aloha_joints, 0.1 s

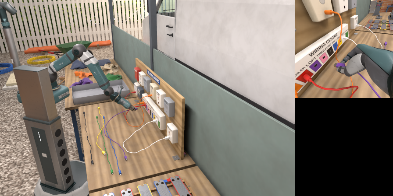R joints 78 49 106 -24 67, 226 -623 148, 63 -33 -70, -59 -79 -16, 4, tips 17 32 124, 16 58 125, 7 45 62. Torso joints 707. Base. Camera -1245 -1406 964, 83 38 -40, 40 -92 -4
[1.368, 0.854, 1.842, -0.412, 1.169, 0.04, 0.017, 0.032, 0.124, 0.016, 0.058, 0.125, 0.007, 0.045, 0.062, 0.707, 0.000, 0.000, 0.000]

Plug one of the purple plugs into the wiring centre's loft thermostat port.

[1.315, 0.965, 1.795, -0.632, 1.165, 0.00, 0.019, 0.050, 0.118, 0.019, 0.041, 0.118, 0.007, 0.045, 0.062, 0.707, 0.000, 0.000, 0.000]
